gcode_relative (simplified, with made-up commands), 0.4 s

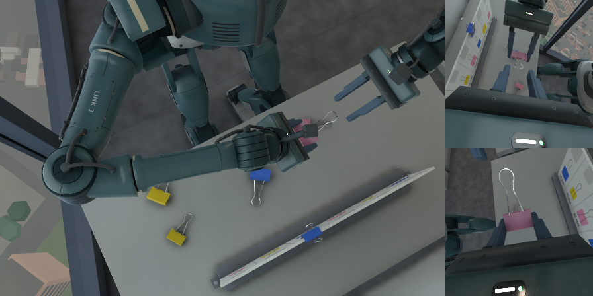R 376 -1 187, -1 70 -71, 100 0 -1, 50. L 376 80 267, 0 -70 -71, -100 0 -1, 37. Base. Camera 495 -271 1003, -21 12 -97, 47 88 1

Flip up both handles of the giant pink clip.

T1 G91 G1 X0.0 Y0.0 Z0.0 A0.0 B0.0 C0.0 S40.6
T2 G91 G1 X-0.6 Y-25.7 Z-17.8
